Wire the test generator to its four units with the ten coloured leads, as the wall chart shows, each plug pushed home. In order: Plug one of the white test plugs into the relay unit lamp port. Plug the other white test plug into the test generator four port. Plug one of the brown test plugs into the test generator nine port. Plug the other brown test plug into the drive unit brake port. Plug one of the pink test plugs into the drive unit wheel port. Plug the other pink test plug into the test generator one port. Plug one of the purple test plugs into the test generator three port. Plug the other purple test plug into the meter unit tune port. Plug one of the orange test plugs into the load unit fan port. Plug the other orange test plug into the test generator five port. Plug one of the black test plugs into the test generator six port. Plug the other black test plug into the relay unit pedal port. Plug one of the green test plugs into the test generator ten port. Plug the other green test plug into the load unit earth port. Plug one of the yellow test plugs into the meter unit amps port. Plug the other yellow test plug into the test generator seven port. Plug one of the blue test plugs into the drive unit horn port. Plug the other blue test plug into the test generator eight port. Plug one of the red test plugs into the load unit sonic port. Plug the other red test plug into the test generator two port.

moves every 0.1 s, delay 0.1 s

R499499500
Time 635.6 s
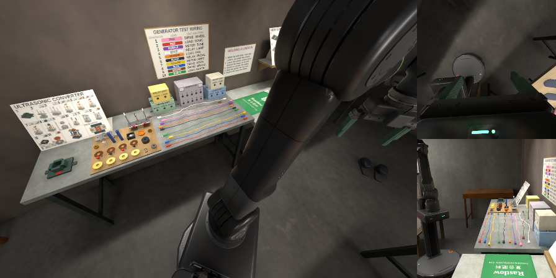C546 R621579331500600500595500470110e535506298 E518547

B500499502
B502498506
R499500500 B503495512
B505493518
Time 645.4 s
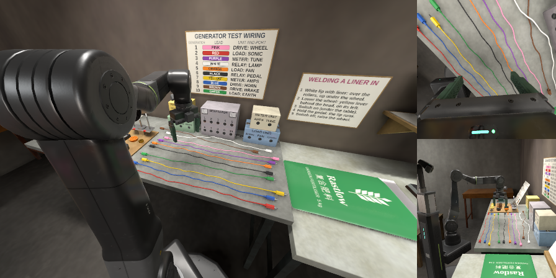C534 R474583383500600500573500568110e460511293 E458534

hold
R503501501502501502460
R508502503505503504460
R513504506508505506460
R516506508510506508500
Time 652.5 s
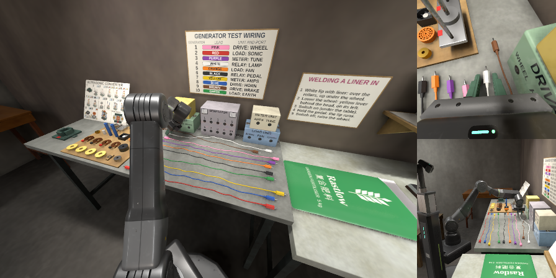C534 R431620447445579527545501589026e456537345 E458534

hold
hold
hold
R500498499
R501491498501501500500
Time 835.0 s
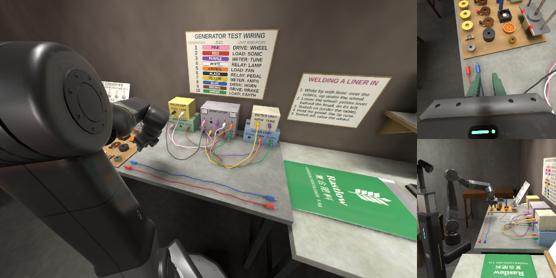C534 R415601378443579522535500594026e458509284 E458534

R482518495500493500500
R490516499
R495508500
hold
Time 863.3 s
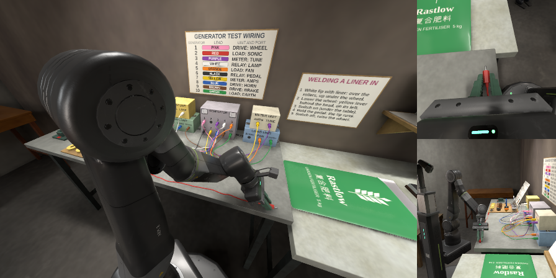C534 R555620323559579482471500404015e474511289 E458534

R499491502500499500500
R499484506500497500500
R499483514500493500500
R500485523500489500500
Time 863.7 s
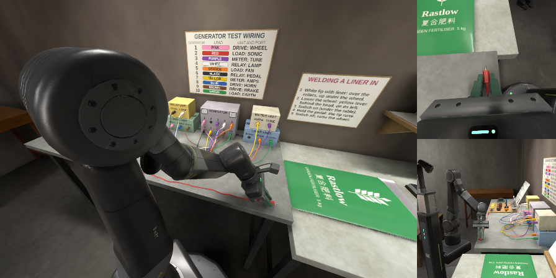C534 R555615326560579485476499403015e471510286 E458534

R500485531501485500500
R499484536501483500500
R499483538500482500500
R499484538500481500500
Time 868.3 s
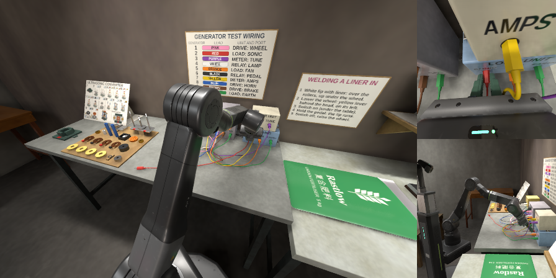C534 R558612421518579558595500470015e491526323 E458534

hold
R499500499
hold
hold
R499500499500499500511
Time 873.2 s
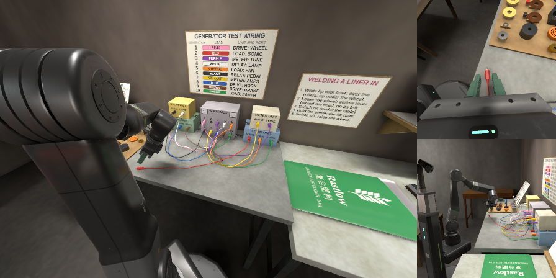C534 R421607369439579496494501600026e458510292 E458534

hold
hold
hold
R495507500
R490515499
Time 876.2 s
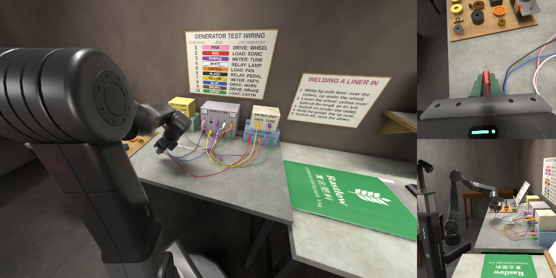C534 R443605388447579530550501587015e461510290 E458534

R530488521500519500500
R530489521500519499500
R530489520501519499500
R530489520501519500500
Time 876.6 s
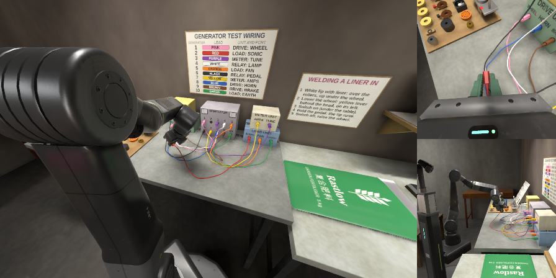C534 R455600396456579543570500571015e462510290 E458534

R530489520500519500500
R530490521500519500500
R530491520500520499500
R530491520500520499500
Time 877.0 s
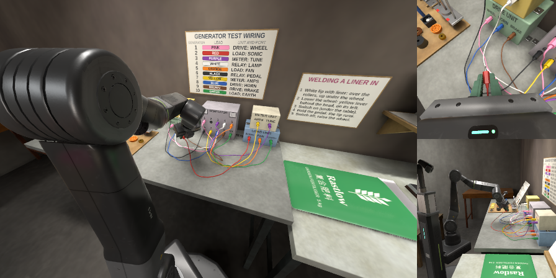C534 R469596405470579553588501548015e463510292 E458534

R529491520501519500500
R530491520501519500500
R530491520500519499500
R530492519500519499500
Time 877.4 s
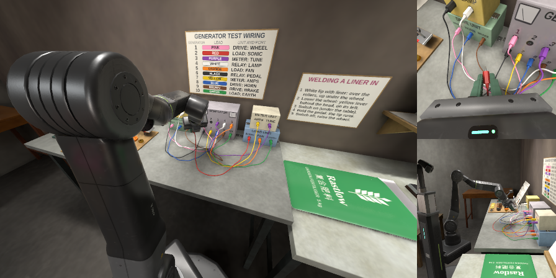C534 R483592415489579560599500517015e464511297 E458534

R530492519501519499500
R529494520501519500500
R527498520500519500500
R520505520500519499500
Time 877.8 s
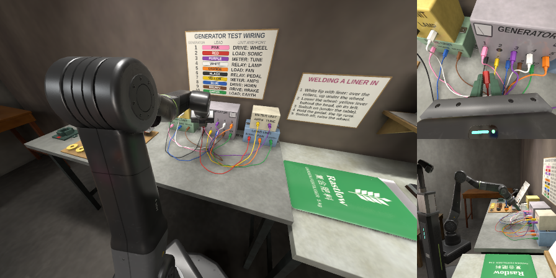C534 R496591425507579561599500488015e465514304 E458534

R513511520501517499500
R507512516501513500500
R503510510500509500500
R501504504
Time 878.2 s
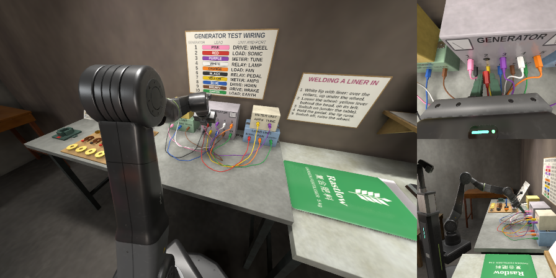C534 R499595431517579559596500472015e465517313 E458534

hold
R500499499
hold
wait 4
R501499498
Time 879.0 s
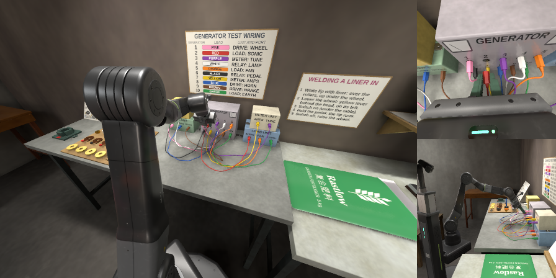C534 R499596431518579559596500471015e465517313 E458534

hold
R500499498500501500500
hold
hold
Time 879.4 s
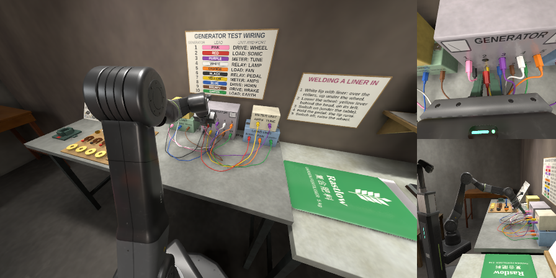C534 R499596431518579558596500470015e465517313 E458534

R502500504
R504500508
R504500508
R502499506
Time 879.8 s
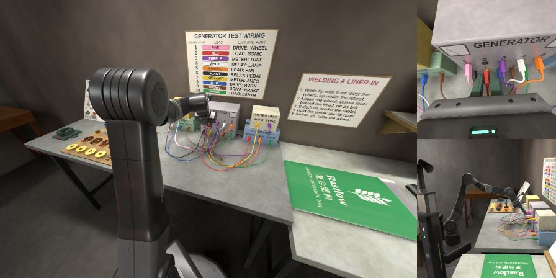C534 R500596433518579558596500470015e465518316 E458534

R501499507
R502499508
R503500508
R503500509
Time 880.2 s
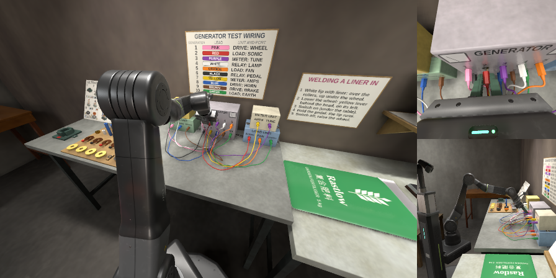C534 R501596437518579558596500471015e466519319 E458534

R503499509
R503499510
R503500509
R502500505
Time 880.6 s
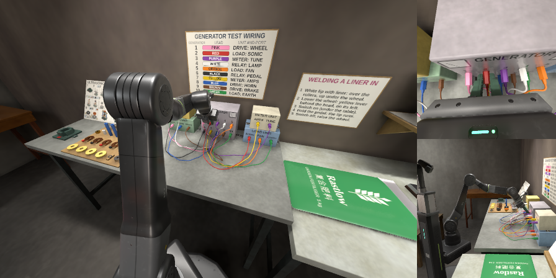C534 R502596439518580557596500470015e466520321 E458534

R501500502
R500500498
R500500497
hold
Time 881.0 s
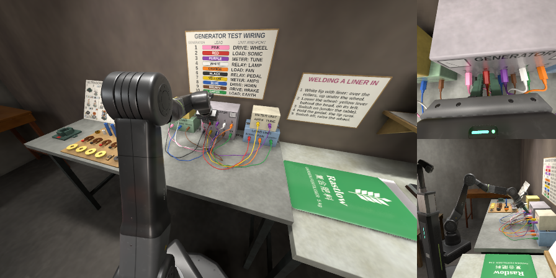C534 R502596438518579559596500471015e466520319 E458534

hold
R500499499
hold
hold
hold
R500499498500500500511
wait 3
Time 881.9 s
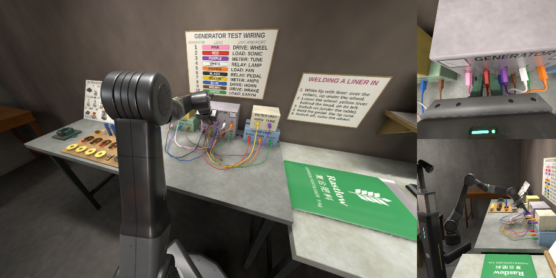C534 R501596438518579558596500471024e466520319 E458534

hold
hold
R499496497
R497490492
R496483485501500500500
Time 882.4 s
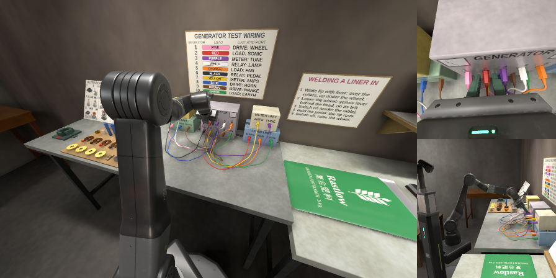C534 R501595437518579558596500471026e466519318 E458534

R494477479
R493476473
R493477464
R493479457500500500540
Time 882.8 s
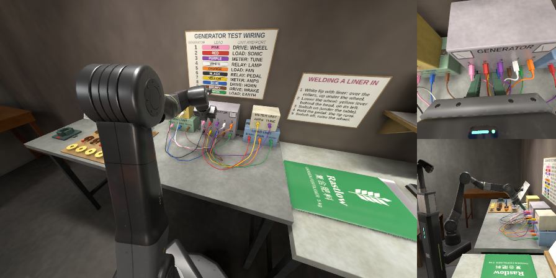C534 R499586427518579559596500471026e464514304 E458534

R493481453500500500540
R492483453499500500540
R492483453499500500540
R492483453500500500540
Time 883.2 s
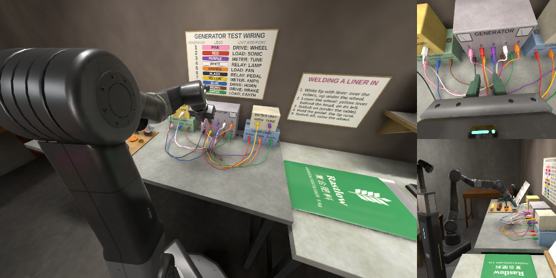C534 R496578407518579559596500471049e462509283 E458534

R492483452
R492483453
R493484456
R494487462
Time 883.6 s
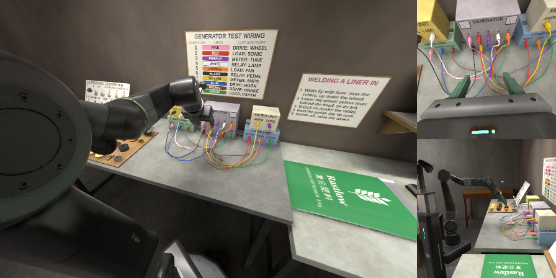C534 R493570387518578559596500471078e460509261 E458534

R495490473
R497494484
R499498493
hold
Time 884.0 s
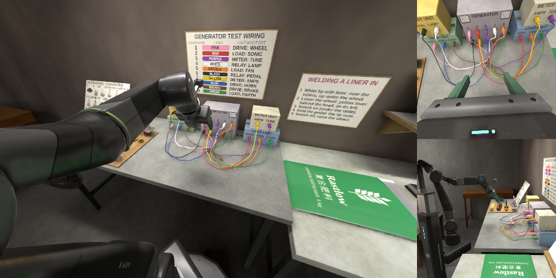C534 R491567376518579559596500471078e460510252 E458534

hold
hold
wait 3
R499500501
hold
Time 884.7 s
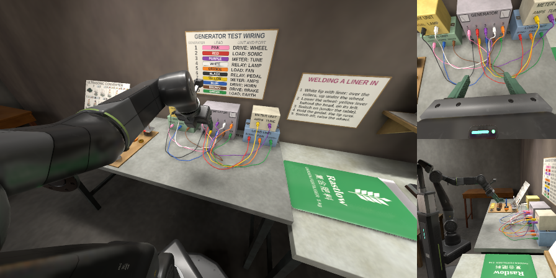C534 R491567376518579559596500471078e460510253 E458534

hold
hold
hold
hold
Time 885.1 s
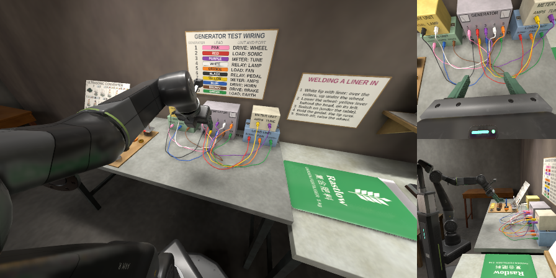C534 R491567376518579559596500471078e460510253 E458534

hold
hold
hold
hold
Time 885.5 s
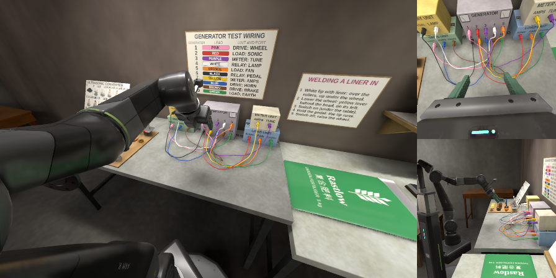C534 R491567376518579559596500471078e460510253 E458534

done
